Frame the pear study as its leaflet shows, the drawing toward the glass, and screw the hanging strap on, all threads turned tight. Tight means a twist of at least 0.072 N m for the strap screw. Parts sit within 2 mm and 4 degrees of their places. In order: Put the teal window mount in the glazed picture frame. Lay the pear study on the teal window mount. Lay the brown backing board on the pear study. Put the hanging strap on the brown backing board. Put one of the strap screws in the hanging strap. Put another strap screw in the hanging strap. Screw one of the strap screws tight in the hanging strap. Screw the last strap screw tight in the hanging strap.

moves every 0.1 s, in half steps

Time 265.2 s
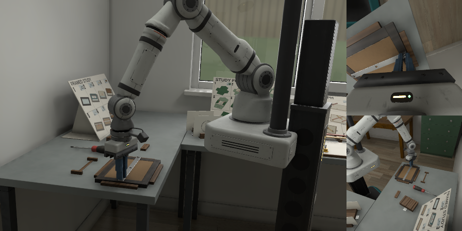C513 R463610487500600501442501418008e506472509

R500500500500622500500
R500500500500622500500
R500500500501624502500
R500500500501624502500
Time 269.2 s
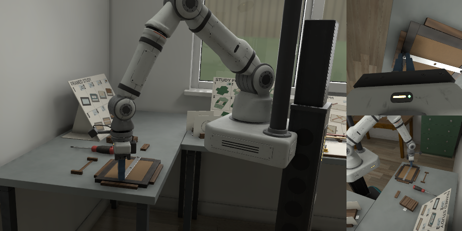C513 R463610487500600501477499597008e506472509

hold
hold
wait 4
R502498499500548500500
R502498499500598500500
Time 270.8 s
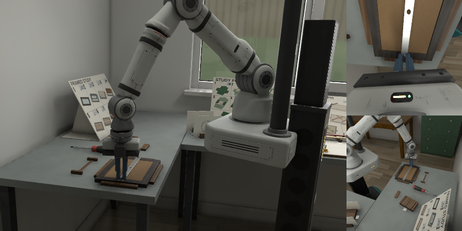C513 R463610487499600501600501492008e506472509

R500498500500624500500
R500498500501624502500
R501500502501622502500
R503500501501622502500
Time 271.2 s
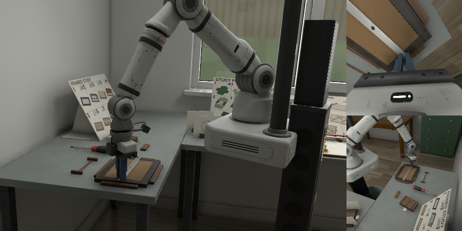C513 R463610487500600501557501418008e506472509

R501500502501624502500
R500498500501624502500
R500498500501624502500
R500498500501622502500
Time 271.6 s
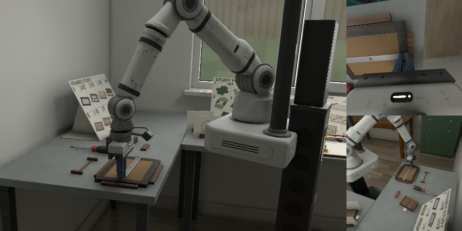C513 R463610487500600501471501404008e506473509

R500498500501622502500
R500498500499624503500
R500498500499624503500
R500498500500622500500
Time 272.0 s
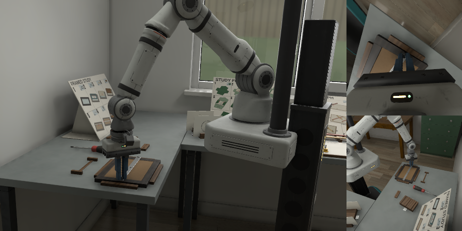C513 R463610487500600501408500462008e506472509

R500498500500622500500
R500498500501624502500
R503498501501624502500
R502500499501614502510
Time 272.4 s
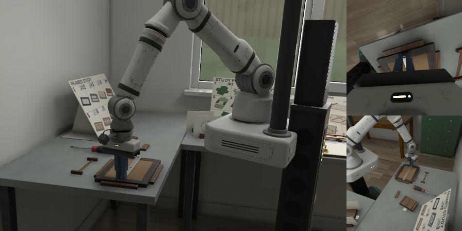C513 R463610487500600500412500547008e506472509

R500500500501574502507
hold
R500498500500504500500
R500498500500492500500
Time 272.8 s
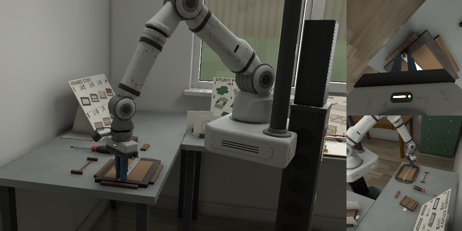C513 R463610487500600501432499573015e506472509

R500500500500450500500
R500500500499406498500
R500500500499382498500
R500500500499378498500
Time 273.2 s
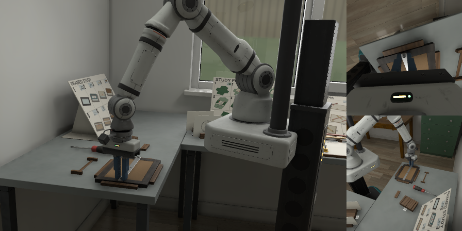C513 R463610487500600500403500526015e506472509

R503500501499376498500
R500500500500376500500
R500500500500378500500
R500500500499378498500
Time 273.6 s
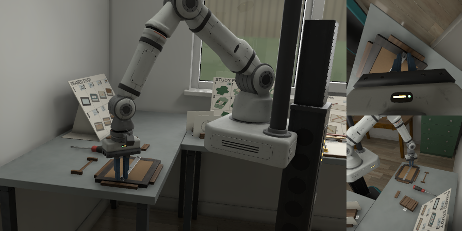C513 R463610487500600501419500442015e506472509

R500498500499376498500
R500498500499376498500
R500500500500378500500
R500500500500378500500
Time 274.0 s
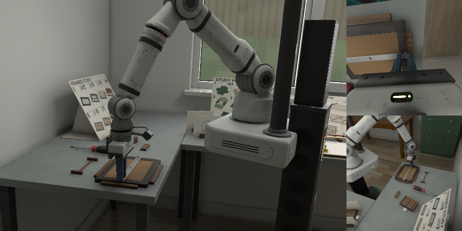C513 R463610487500600501494501400015e506472509

R501500502499378498500
R500498500499376498500
R500500500500376500500
R500500500500376500500
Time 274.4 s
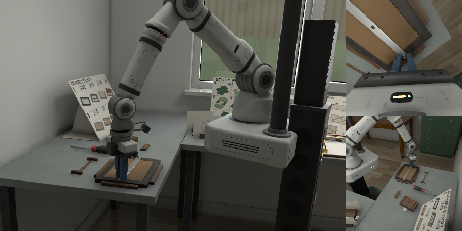C513 R463610487499600501574501432015e506472509

R500500500500378500500
R500500500499378498500
R500500500499378498500
R500498500500376500500
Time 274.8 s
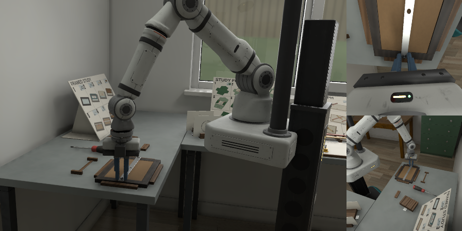C513 R463610487500600500599500514015e506472509

R500498500500376500500
R500500500500378500500
R500500500499378498500
R500500500499376498500
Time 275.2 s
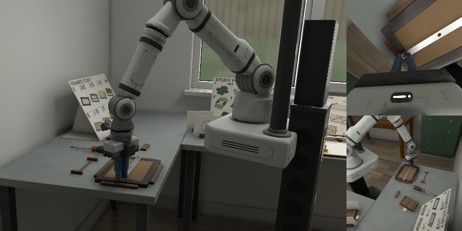C513 R463610487500600501552500585015e506472509

R500500500499376498500
R500500500500386500485
R500500500500428500500
R500498500500472500500
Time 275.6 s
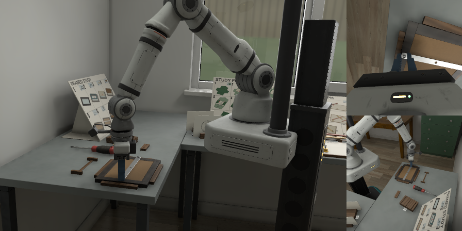C513 R463610487500600501480499598015e506472509

hold
hold
R500500500500500500500
hold
hold
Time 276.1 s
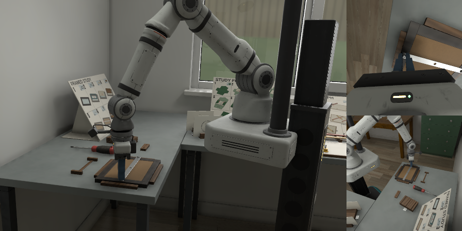C513 R463610487500600501477499597008e506472509

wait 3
R500502500
hold
hold
R500502500500548500500
R500502500501598502500
R500502500501622502500
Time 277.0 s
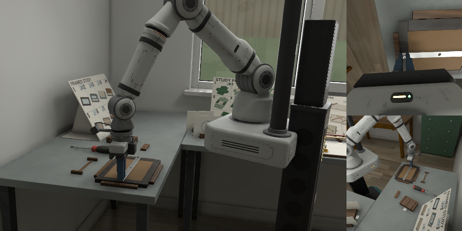C513 R463610487500600501510499599008e506472509

R500502500501624502500
R500502500501624502500
R500502500501624502500
R500502500501624502500
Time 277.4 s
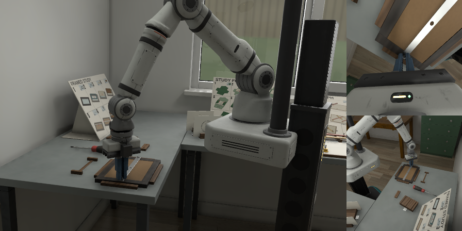C513 R463610487499600501589500546008e506472509

R500502500500624500500
R500502500500624500500
R500502500501624502500
R500502500501624502500
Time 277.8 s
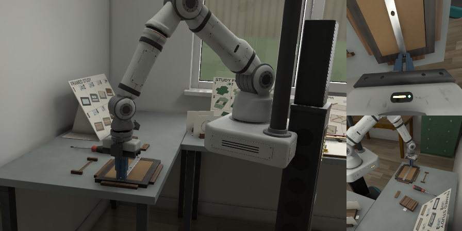C513 R463610487500600501592501460008e506472509

R499502498501624502500
R499502498501624502500
R500502500501624502500
R500502500499624503500
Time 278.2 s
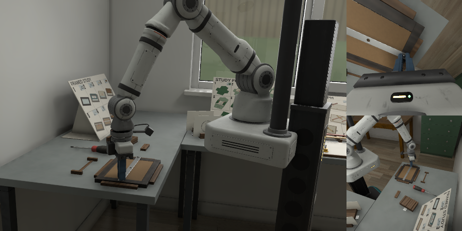C513 R463610487500600501527501404008e506472509

R500502500499624503500
R500502500500624500500
R500502500500624500500
R500502500501622502500
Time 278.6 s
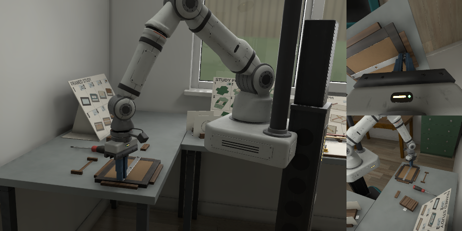C513 R463610487500600501451501413008e506472509

R500502500501622502500
R500502500500624500500
R501502502500624500500
R501502502501624502500
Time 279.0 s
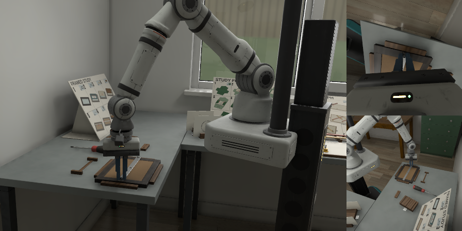C513 R463610487500600500400500494008e506473509

R501502502501622502500
R501502502501622502500
R501502502500616500510
R501502502502574499507
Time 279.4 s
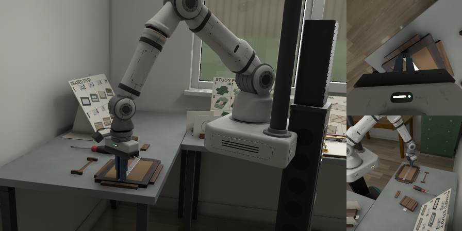C513 R463610487500600500428500570008e506472509

R501502502502528499500
hold
R500500500500492500500
R500498500500452500500
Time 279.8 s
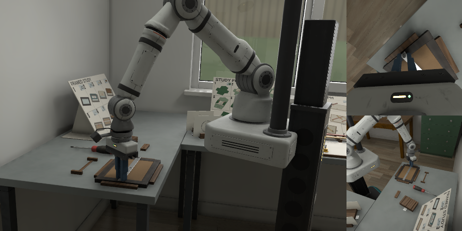C513 R463610487500600501430500572015e506473509

R500500500500406500500
R502500499499382498500
R500500500499378498500
R500498500499376498500
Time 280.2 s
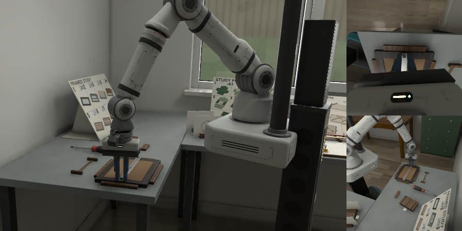C513 R463610487500600501400500493015e506473509

R500498500499376498500
R500500500499376498500
R500500500499378498500
R500500500499378498500
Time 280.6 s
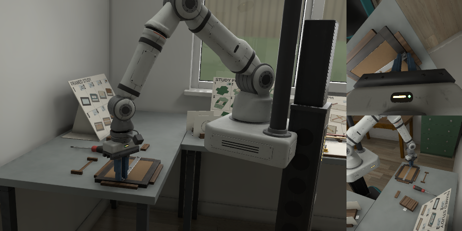C513 R463610487500600501442501418015e506473509

R500500500499378498500
R500500500499376498500
R500500500500376500500
R500498500500378500500
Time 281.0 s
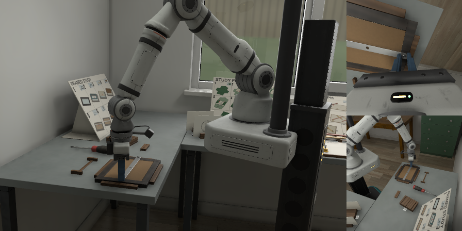C513 R463610487500600501527501404015e506473509

R500498500499378498500
R500500500499378498500
R500500500499376498500
R500500500499376498500
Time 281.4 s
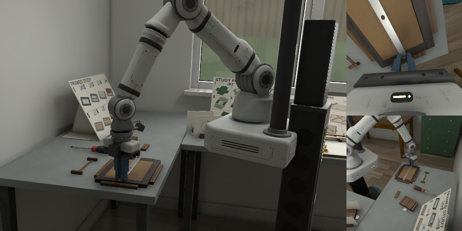C513 R463610487500600501592500460015e506473509

R500500500500378500500
R501500502500378500500
R500498500499376498500
R500498500499376498500
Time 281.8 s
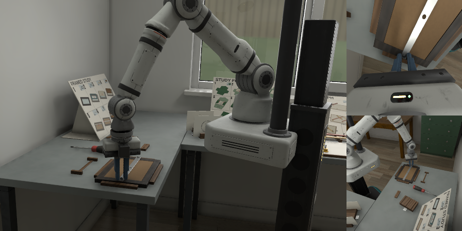C513 R463610487500600501589500546015e506472509

R500500500499378498500
R502500499500378500500
R500500500500376500500
R500500500499376498500
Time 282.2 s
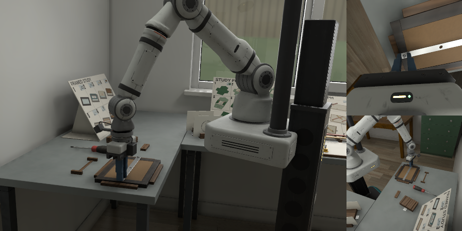C513 R463610487499600501521499598015e506472509

R500500500499386498485
R500500500499426498500
hold
hold
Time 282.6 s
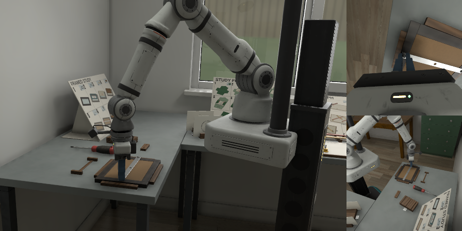C513 R463610487500600501477499597008e506473509

hold
hold
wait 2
R500500500501548502500
R500500500501598502500
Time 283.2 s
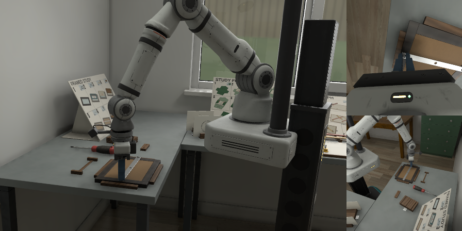C513 R463610487500600501489499599008e506473509

R500500500501620502500
R500500500501622502500
R500500500501624502500
R500500500501624502500
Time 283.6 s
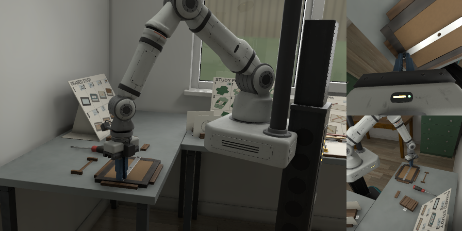C513 R463610487500600501570500572008e506473509

R500500500501622502500
R500500500501622502500
R500500500500622500500
R500500500498624501500
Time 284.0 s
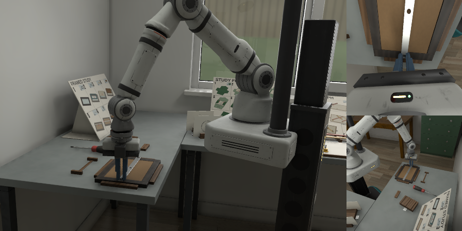C513 R463610487500600501600500492008e506473509

R501500502501624502500
R501500502501624502500
R500500500501622502500
R500500500501622502500
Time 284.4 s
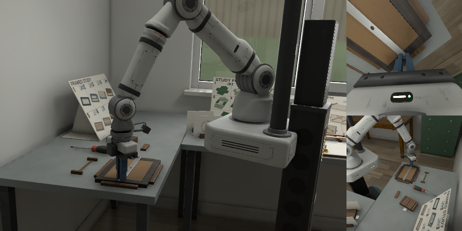C513 R463610487499600501565501424008e506473509

R500500500500622500500
R500500500500624500500
R500500500501624502500
R500500500501622502500
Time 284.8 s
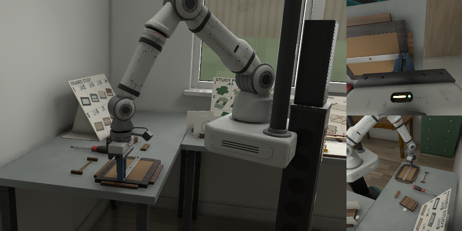C513 R463610487500600501471501404008e506473509

R500500500501622502500
R500500500500624500500
R500500500501624502500
R500500500501622502500
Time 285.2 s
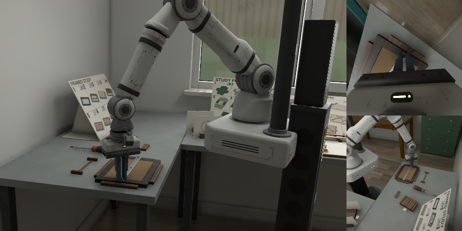C513 R463610487500600501408501461008e506473509

R500500500501622502500
R500500500499624503500
R500500500501624502500
R500500500501614502510
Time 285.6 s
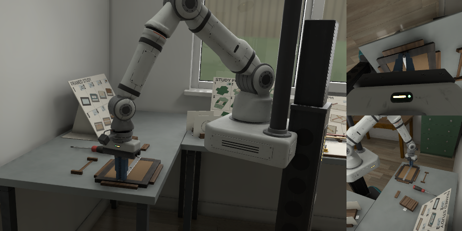C513 R463610487500600500412500547008e506473509

R500500500501574502507
hold
R499498498500504500500
R500498500500492500500
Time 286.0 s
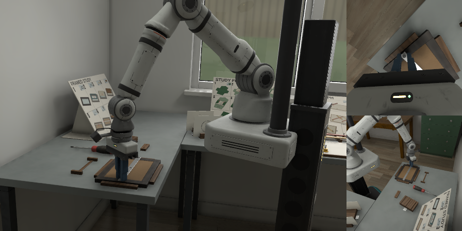C513 R463610487500600501432499573015e506473509

R500500500500452500500
R500500500499410498500
R500500500499388498500
R500500500499384498500
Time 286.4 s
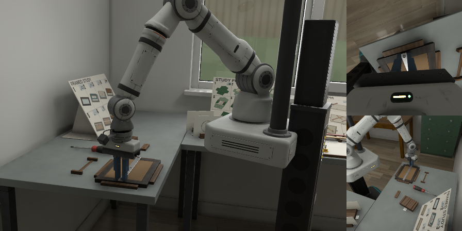C513 R463610487500600501404500528015e506473509

R502500499500382500500
R500500500500382500500
R501498502499384498500
R500498500499384498500
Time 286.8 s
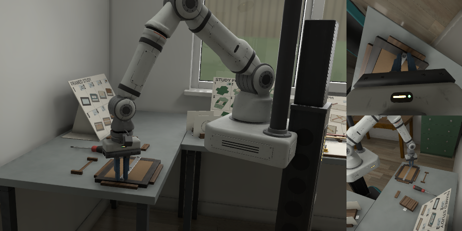C513 R463610487500600501415500447015e506473509

R500500500499382498500
R500500500499382498500
R500500500499384498500
R500500500500384500500
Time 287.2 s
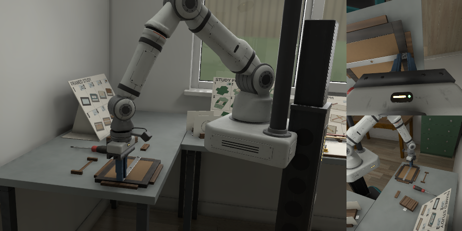C513 R463610487500600501483501401015e506473509

R500500500500382500500
R500498500499382498500
R500498500499384498500
R500500500500384500500
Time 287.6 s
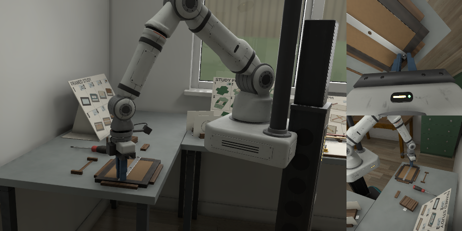C513 R463610487500600501554501416015e506473509

R500500500500382500500
R500500500499382498500
R500500500499384498500
R500500500500384500500
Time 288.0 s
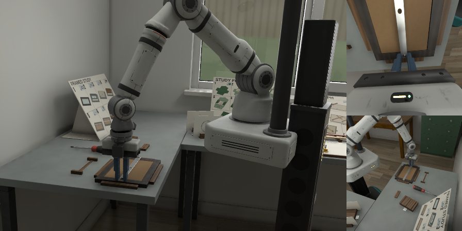C513 R463610487500600501600500495015e506473509

R500498500500382500500
R500498500500382500500
R500500500499382498500
R500500500499390498500
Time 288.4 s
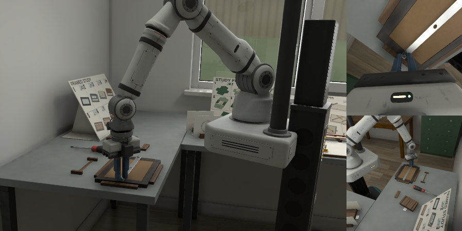C513 R463610487500600501570500571015e506472509

R500502500500430500500
R500504500500474500500
R500504500500496500500
R500502500
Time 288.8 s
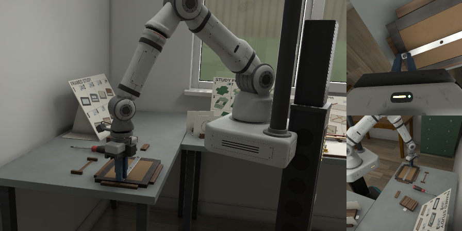C513 R463611487500600501544500590015e506473509

hold
hold
R501502502500500500485
hold
hold
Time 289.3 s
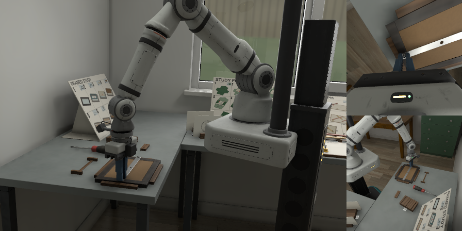C513 R463611487499600501544500590009e506473509

R500502500
hold
hold
R500502500500524500500
R500502500500564500500
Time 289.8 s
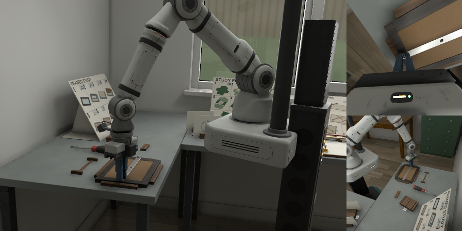C513 R463611487499600500554500584008e506473509

R500502500500596500500
R500502500501606502500
R500502500501608502500
R500502500500608500500
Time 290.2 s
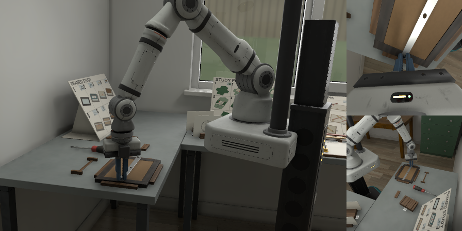C513 R463611487499600501597501525008e506473509

R500502500500608500500
R500502500502606499500
R500502500502606499500
R500502500501608502500
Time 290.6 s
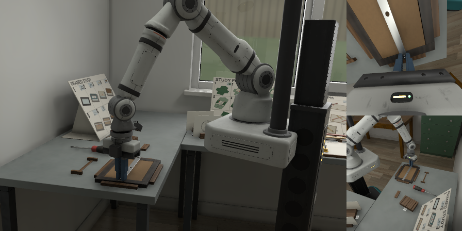C513 R463611487500600501587501451008e506473509

R500502500501608502500
R500502500500606500500
R500502500500606500500
R500502500501606502500
